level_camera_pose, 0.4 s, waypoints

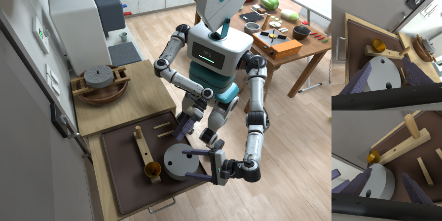R 55 863 537, -60 50 -62, -13 70 70, 91. L 90 813 369, -82 48 33, -13 -71 70, 91. Base. Camera 938, 0 78 63, 100 0 0
R514716384440550438487570570091 L523703342418548533487429570091 B500500500

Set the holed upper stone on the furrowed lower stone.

R513716384440550438487570570091 L522703342418548533487429570091 B500500540
